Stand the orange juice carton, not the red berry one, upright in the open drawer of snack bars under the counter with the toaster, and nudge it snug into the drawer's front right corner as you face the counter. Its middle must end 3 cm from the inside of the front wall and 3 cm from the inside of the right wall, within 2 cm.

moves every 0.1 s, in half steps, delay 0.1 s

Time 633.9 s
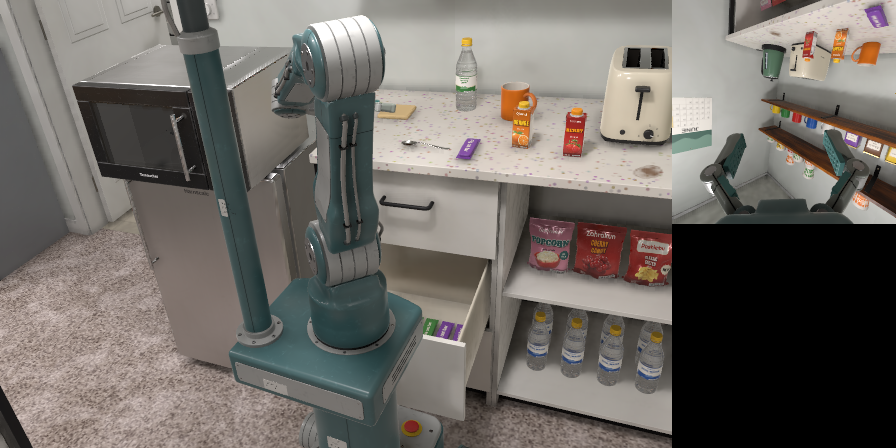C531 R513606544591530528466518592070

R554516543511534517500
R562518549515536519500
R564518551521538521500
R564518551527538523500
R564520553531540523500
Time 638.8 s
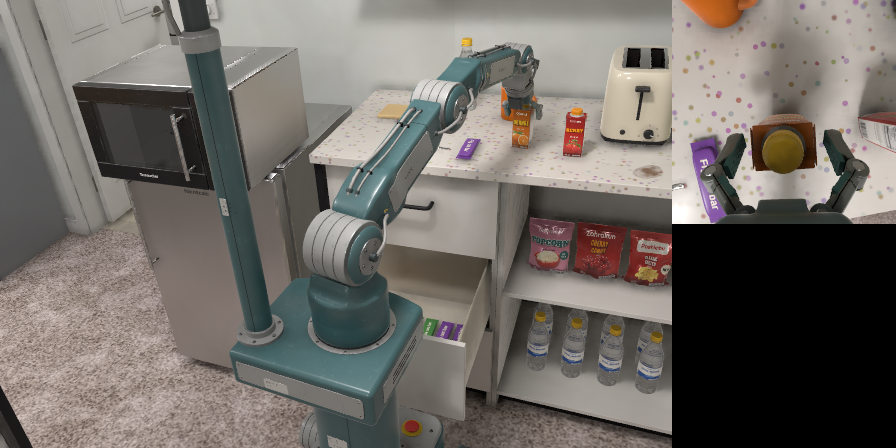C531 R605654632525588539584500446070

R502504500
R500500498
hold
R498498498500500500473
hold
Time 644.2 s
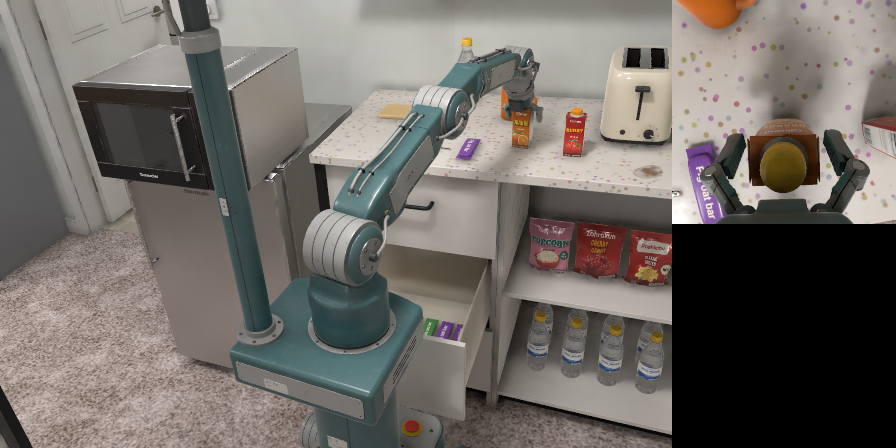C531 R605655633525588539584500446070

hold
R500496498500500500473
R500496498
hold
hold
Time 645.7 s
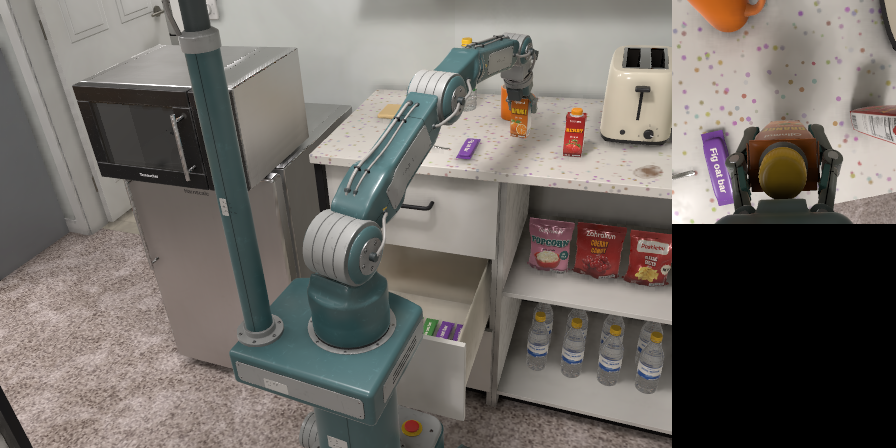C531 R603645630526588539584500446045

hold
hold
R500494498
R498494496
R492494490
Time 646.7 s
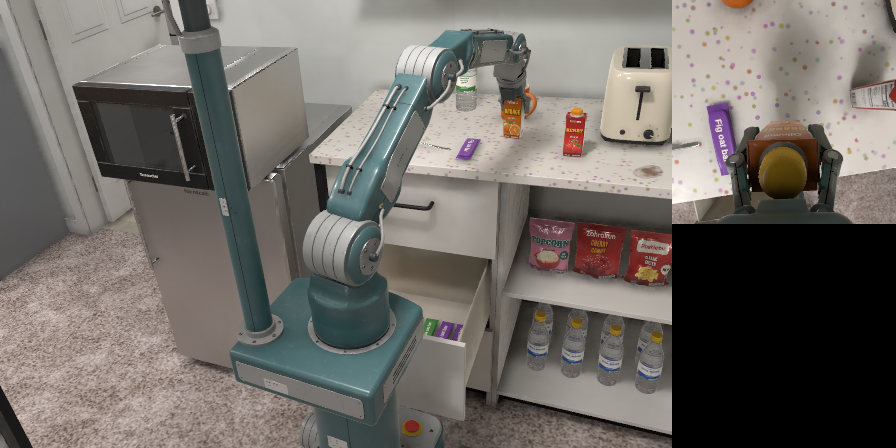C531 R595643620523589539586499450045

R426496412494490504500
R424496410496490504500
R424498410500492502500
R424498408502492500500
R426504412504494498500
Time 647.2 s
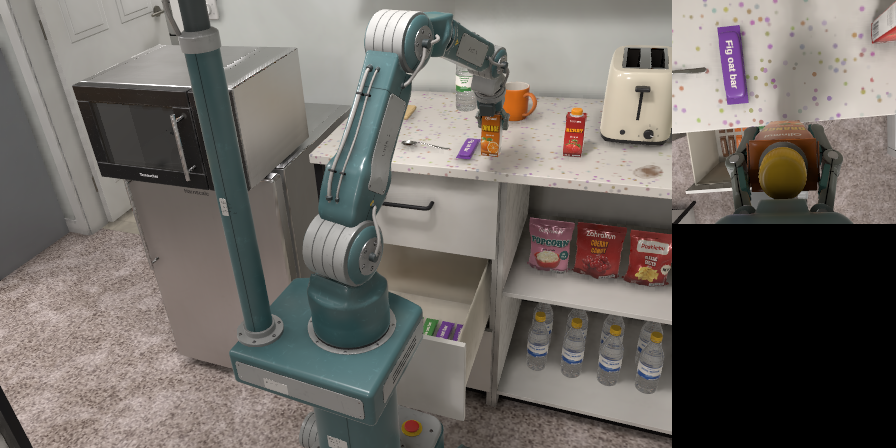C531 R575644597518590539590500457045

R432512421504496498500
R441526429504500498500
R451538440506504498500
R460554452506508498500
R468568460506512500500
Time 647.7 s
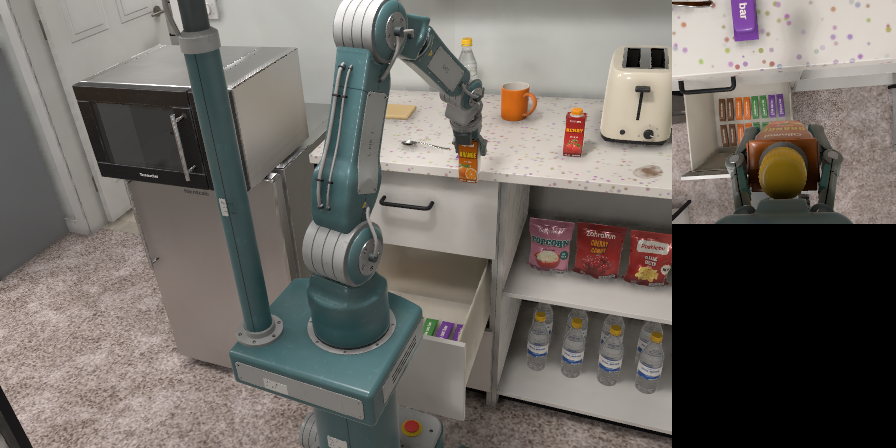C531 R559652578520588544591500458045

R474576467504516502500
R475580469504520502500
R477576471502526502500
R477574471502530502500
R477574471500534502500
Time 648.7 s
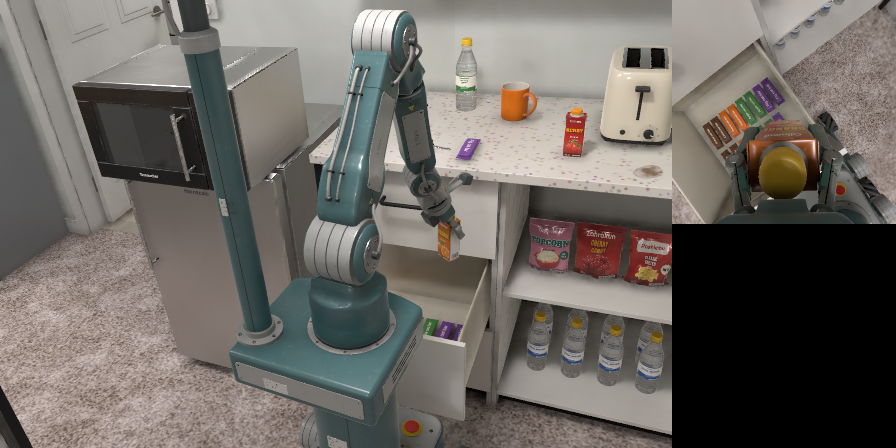C531 R547696562539588527551503414045

R481582471496552502500
R483584473496554502500
R487586477498554500500
R491590480500554500500
R493590480500552500500
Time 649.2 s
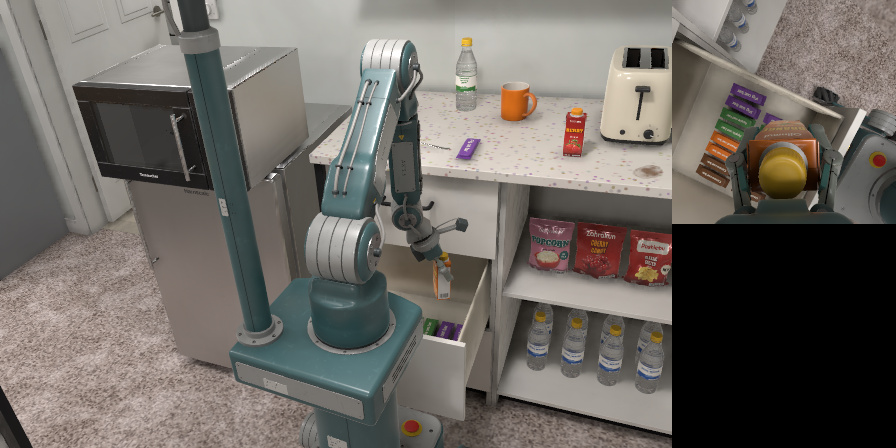C531 R542720555545589502503501400045

R495592480500548498500
R497592482500540498500
R497594482500534498500
R499594482500524500500
R501596482500514500500
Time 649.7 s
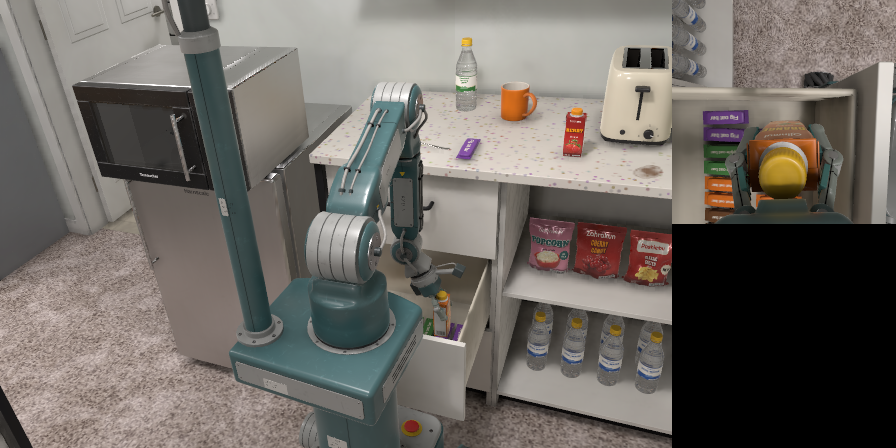C531 R541747551544588484464501407045

R503596482498508500500
R505594482498504500500
R505588484
R503578488
R502562492
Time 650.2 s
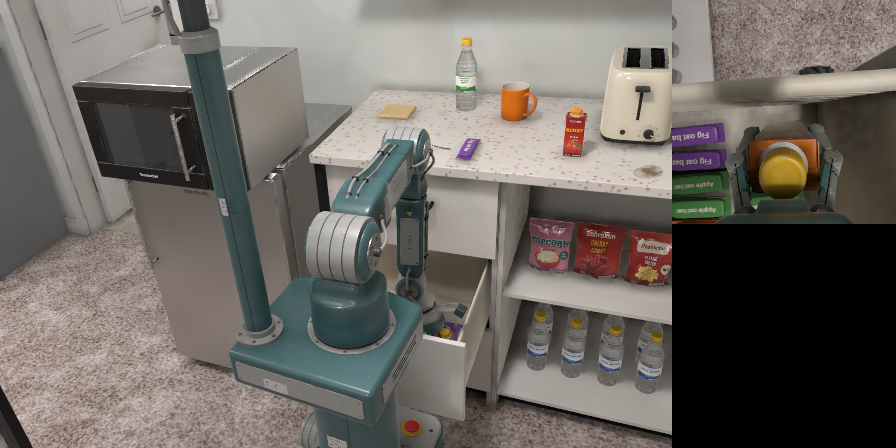C531 R543773546543588480459499409045

R502546494
R502530496
R500518496
R500506498
hold
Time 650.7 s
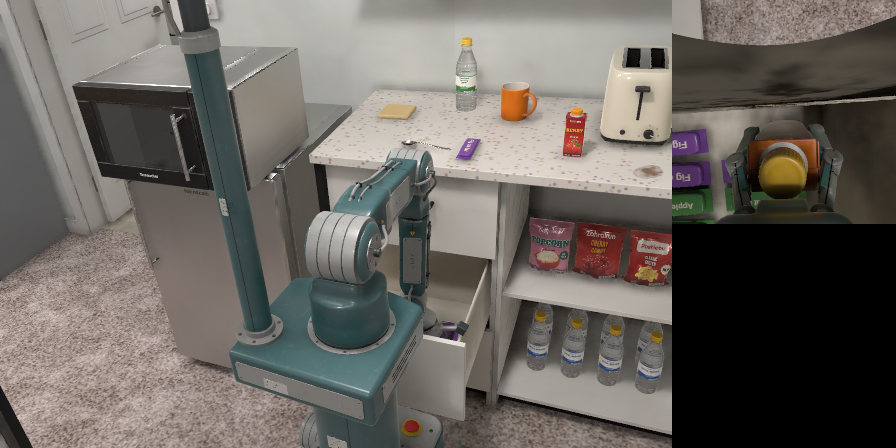C531 R543784545543588480459500409045

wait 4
R500498500
hold
hold
hold
R502498498
R504502498
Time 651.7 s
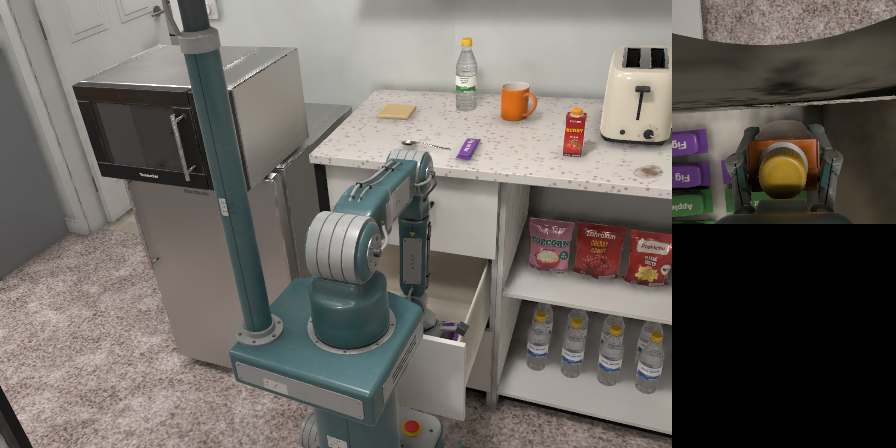C531 R543784546543588480459500409045

R504506498
R502508498
R502508498
R504506498
R506502496
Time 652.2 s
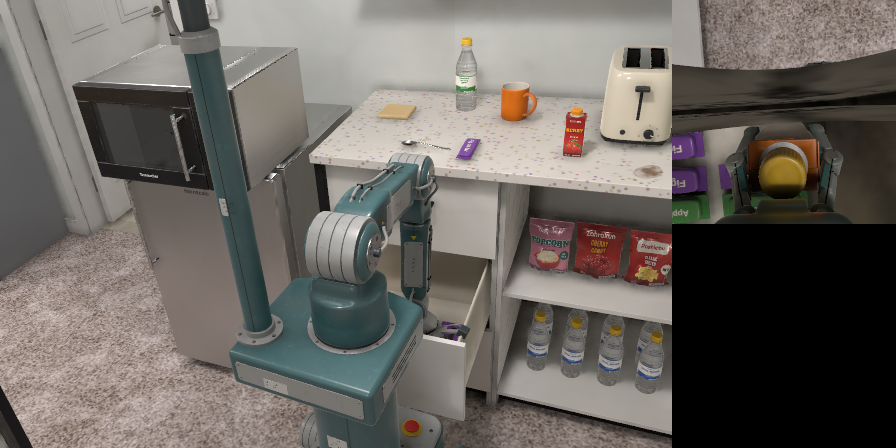C531 R544787545543588480459500409045

R508500496
R508498494
R508496494
R508494494
R510496496
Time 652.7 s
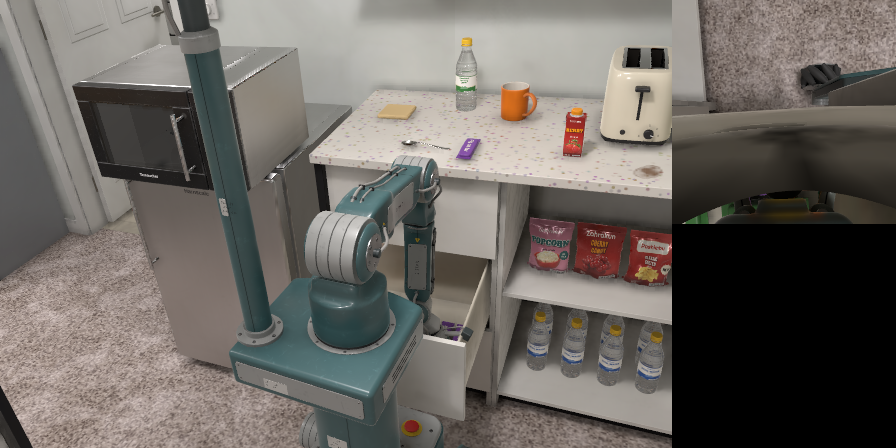C531 R546787544543588480459500409045

R510496494
R510496494
R500496500
R498496500
hold
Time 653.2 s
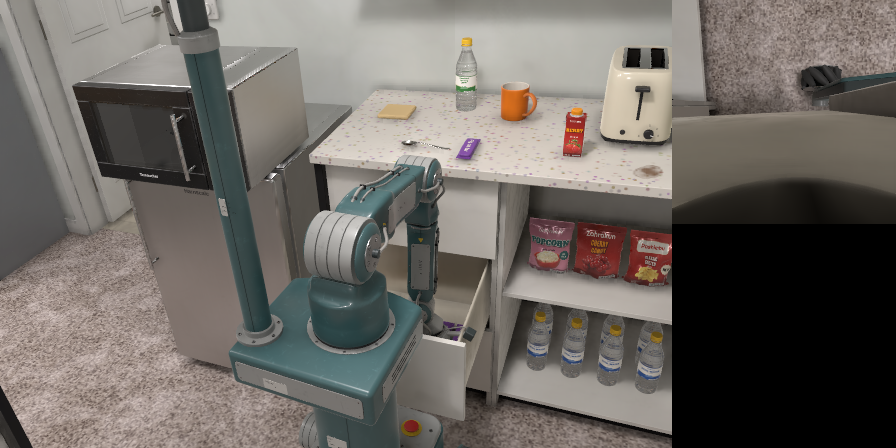C531 R547787544543588481460499408045

hold
hold
hold
R500502498
R498508498
R498510500
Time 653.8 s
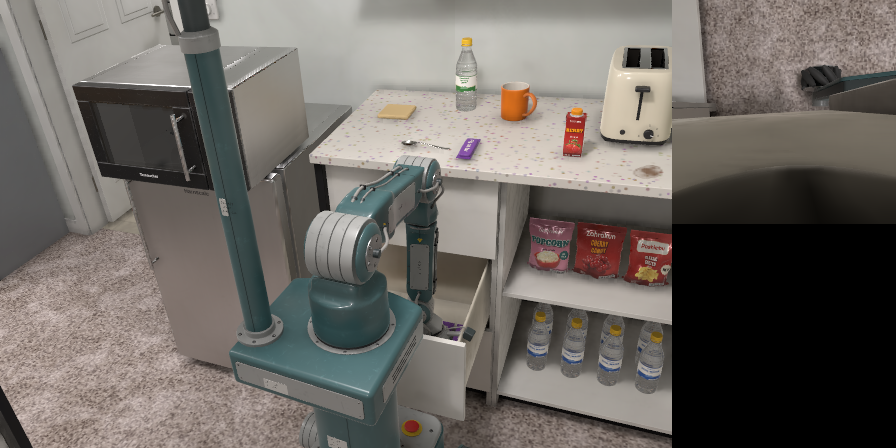C531 R547788544543588480459500409045

R500506500
hold
R500502500
hold
hold
R500496500
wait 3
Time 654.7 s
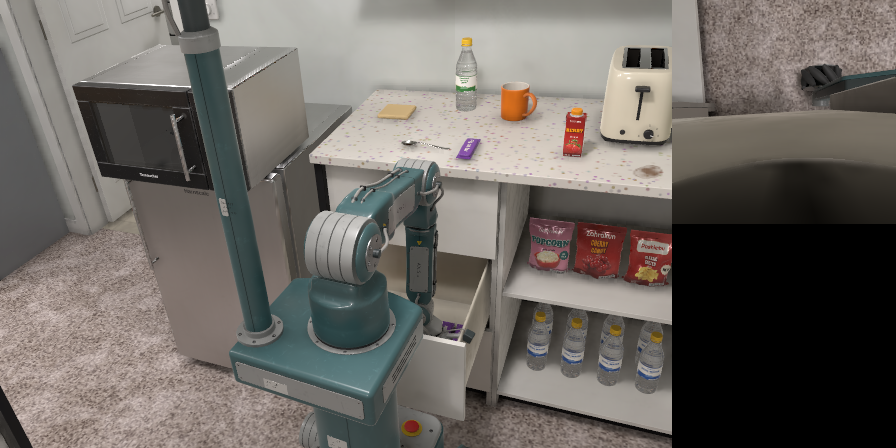C531 R547789544543588480459500409045

hold
R500498498500500500515
hold
hold
hold
R498498500
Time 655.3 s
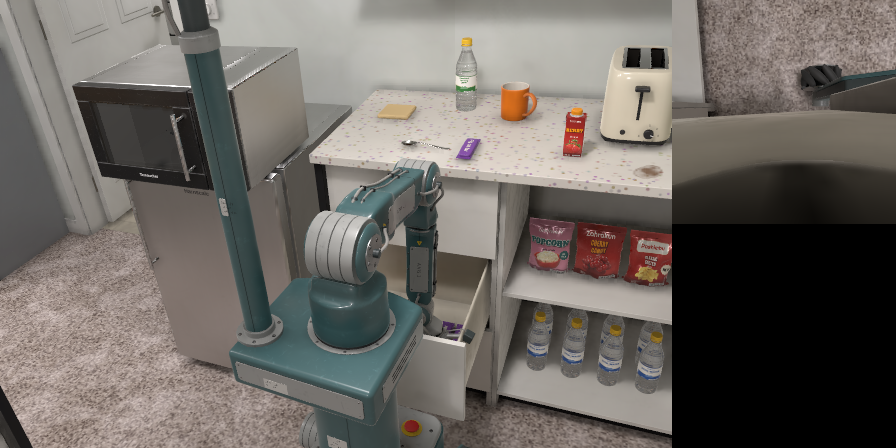C531 R547789544543588480459499409061

R490500504
R480502509
R463500516
R453498522500500500491
R459498528498500502500
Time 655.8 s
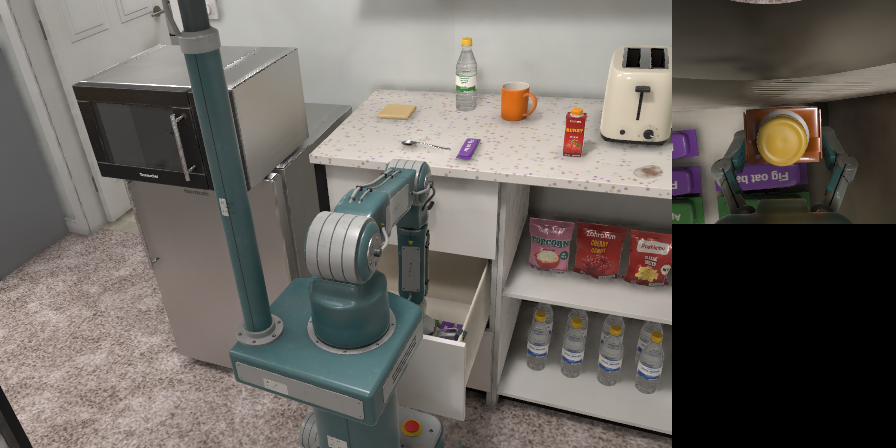C531 R541790547543588480459500409060

R475500531496502502474
R494504534492506502500
R510506537490506502460
R516506539490506504467
R520508537488508503500
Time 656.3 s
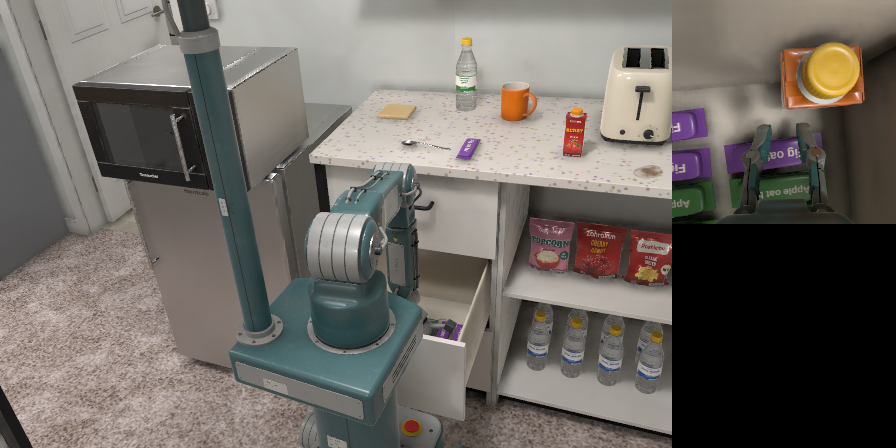C531 R538791556541587473456493410016

R525512525486508503500
R529516513482510505500
R534522494480512505500
R535526482480512505500
R531524475482510505500
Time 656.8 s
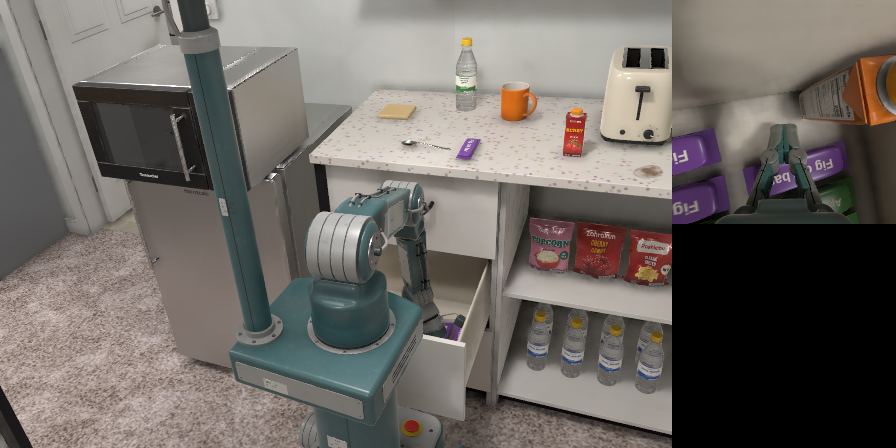C531 R545796560534583456448477418000

R525518475488506503500
R515512481
R507506488498500500500
hold
hold
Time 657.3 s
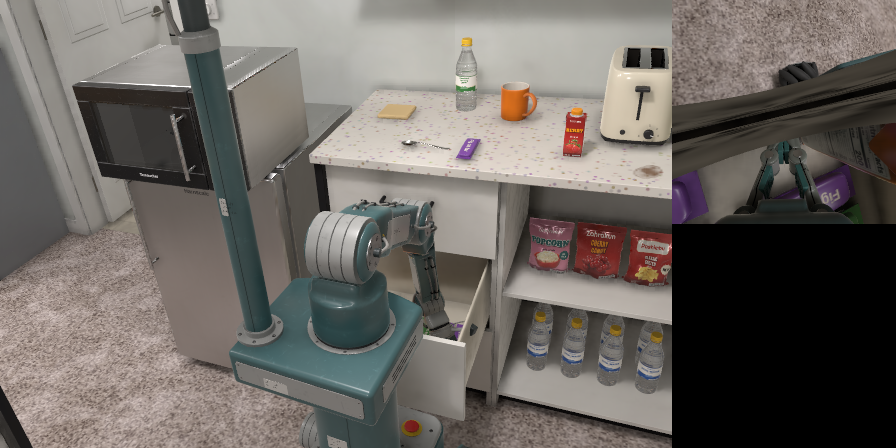C531 R550801556531579448446469422000

hold
R500496496
R498496492
R496498490
R495498488
R495496488
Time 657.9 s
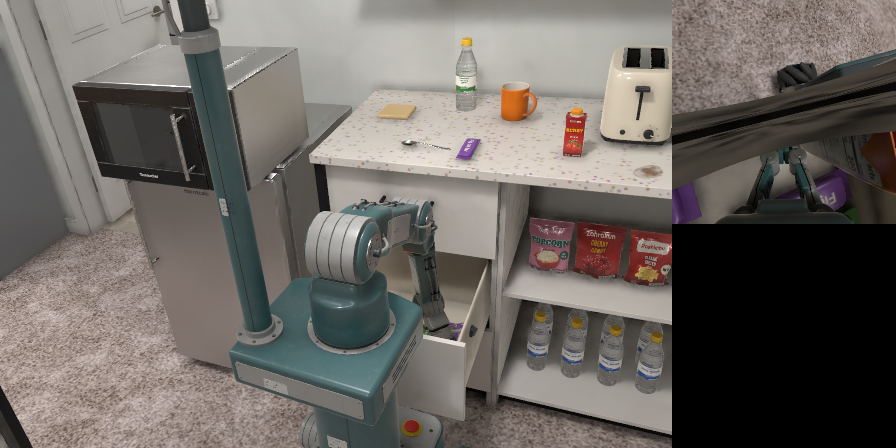C531 R550801554531579448446469422000

R494496490
R495498488
R497498488
R497498488
R497498488
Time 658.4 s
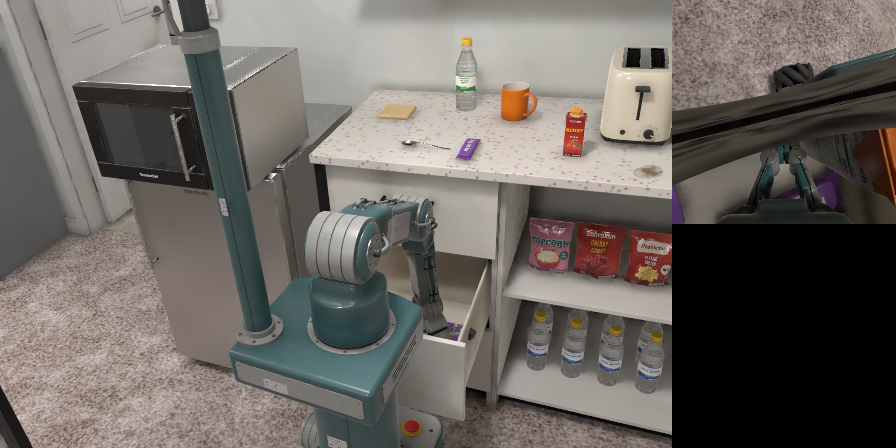C531 R548801551531579448446469422000

R495498488
R495498488
R495498488
R497496488
R497496488
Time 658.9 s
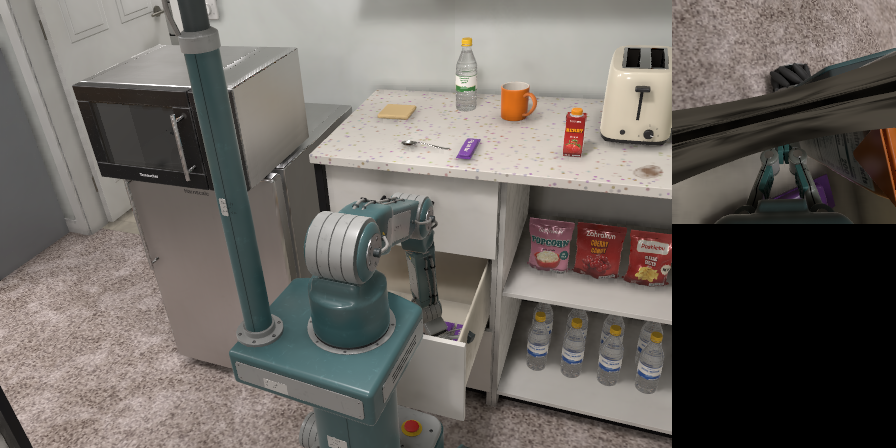C531 R547801548531580448446469422000

R497498488
R495498488
R494498490
R496498492
R496496492
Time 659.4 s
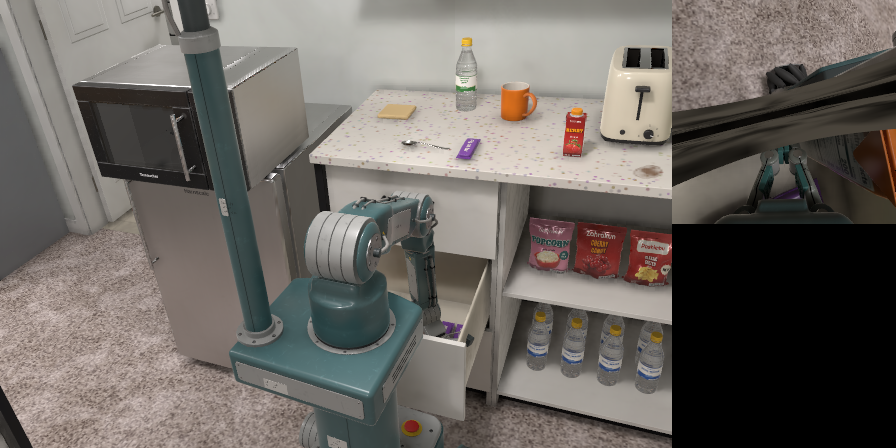C531 R546801546531579448446469422000

R496496490
R496498490
R497498488
R500498500
R502500500
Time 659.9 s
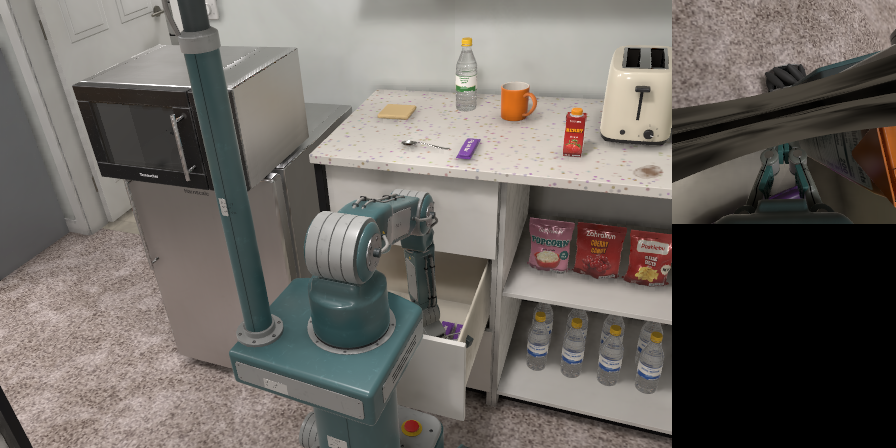C531 R545800544531580448446470422000

hold
hold
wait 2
R500494506
R501488514
R501476528
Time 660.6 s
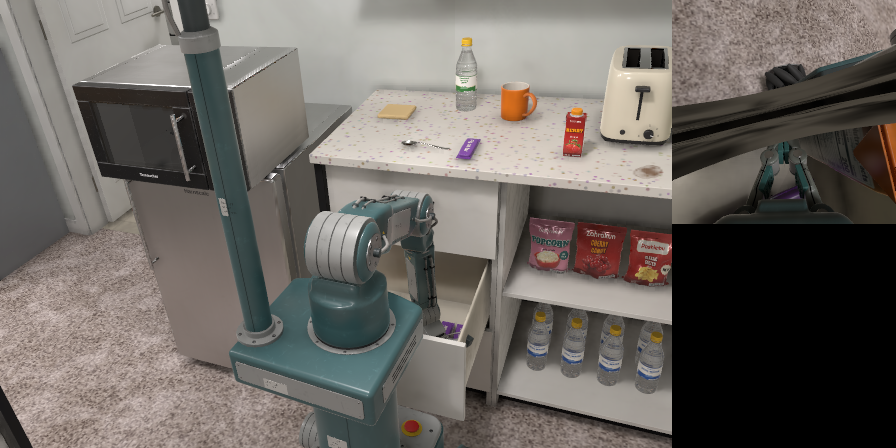C531 R545800546531579448446469422000

R500462538
R498442540
R494422536
R491406532
R489394528
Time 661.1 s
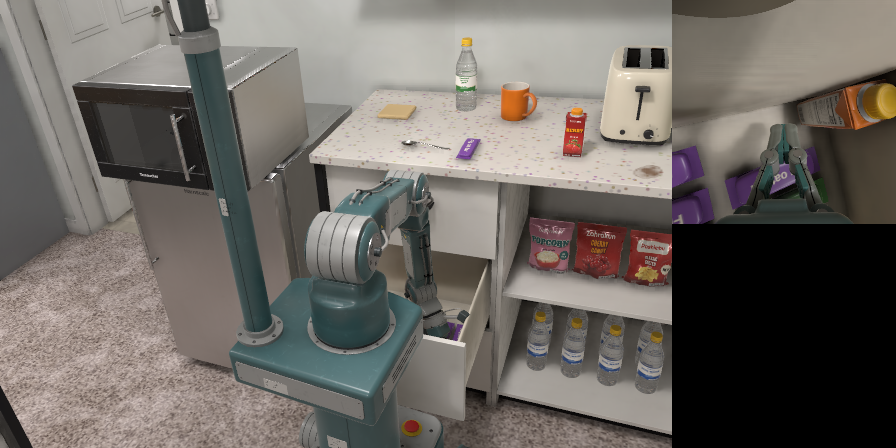C531 R545786555531580448446470422000

R489394524504500500500
R491394520510496500526
R493402516516492499500
R495406514520490499540
R495406512524490499535
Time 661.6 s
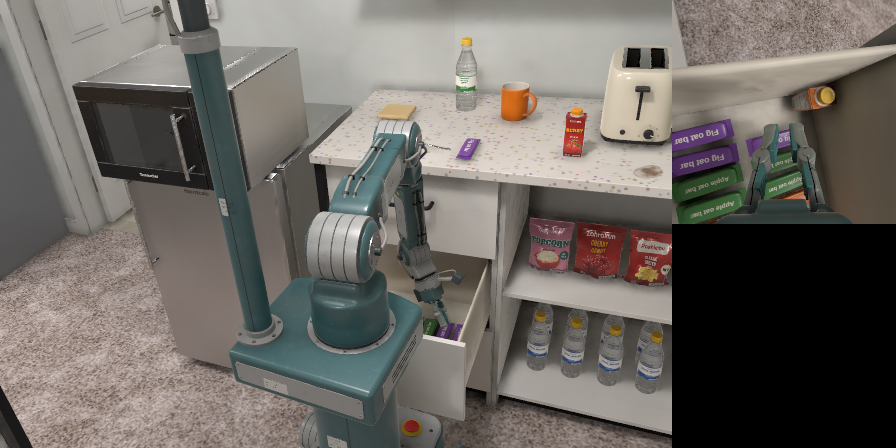C531 R542759561533584457449478417019

R496408510524490499536
R496414510524488499500
R498420508522490501516
R498438506518492501500
R500460504510496498500
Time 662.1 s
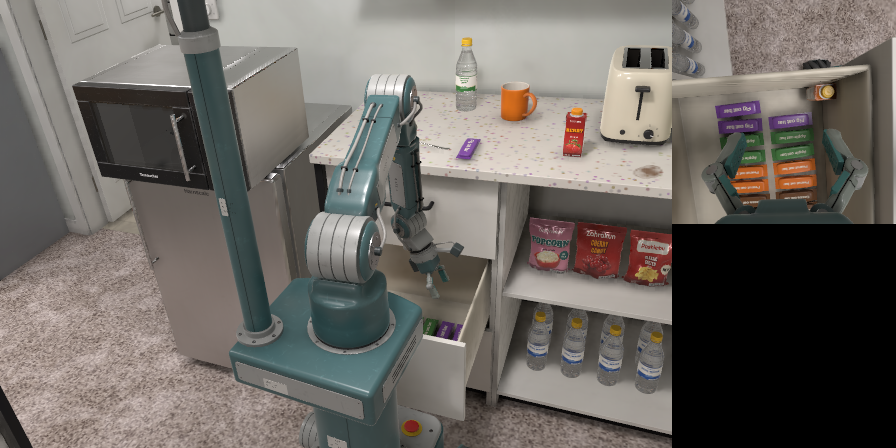C531 R541736564536591480458497409070

R500480500504498500500
hold
R500498498
hold
hold
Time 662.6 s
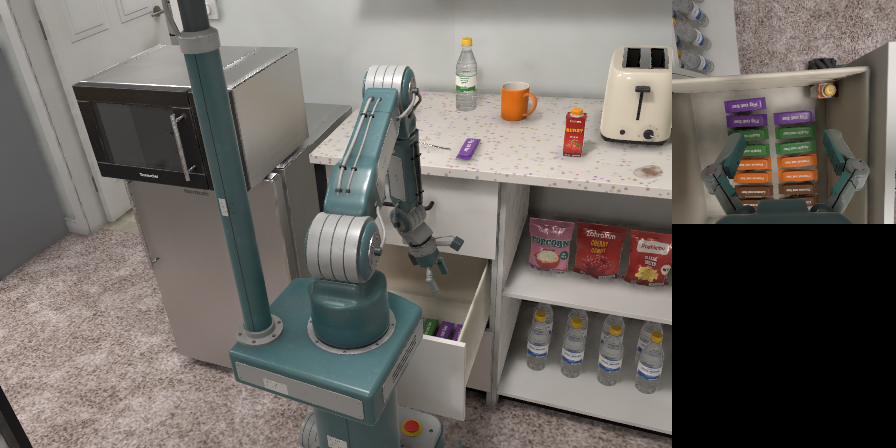C531 R540732564537591483459500409070

hold
hold
hold
hold
hold
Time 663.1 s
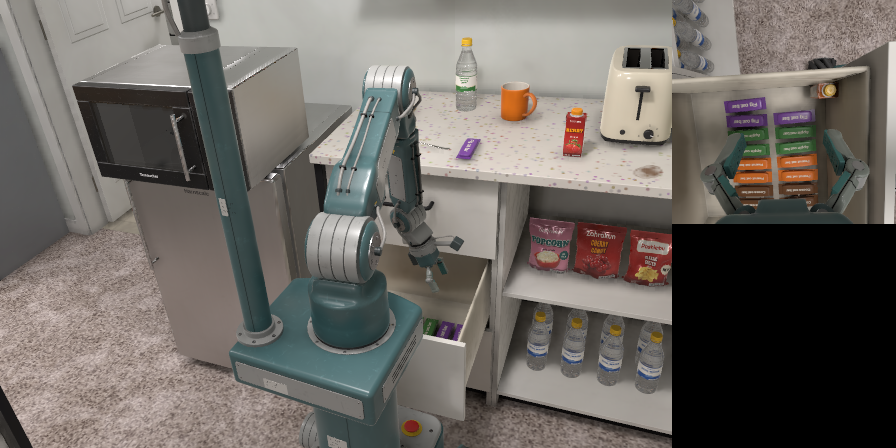C531 R540732564537591483459500409070

done
